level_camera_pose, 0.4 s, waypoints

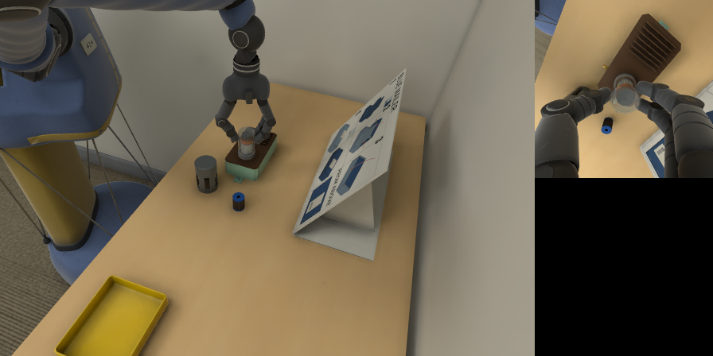R -30 570 755, 0 100 0, 98 0 20, 36, tips 0 -30 176, 15 29 178, -15 29 178. Base. Camera 686, 3 69 72, 100 -5 0
R493643439500600500598500520036t500500500i500500500m500500500 B500500500

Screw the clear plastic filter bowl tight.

R492643439500600500600500499040t500498500i500502500m500502500
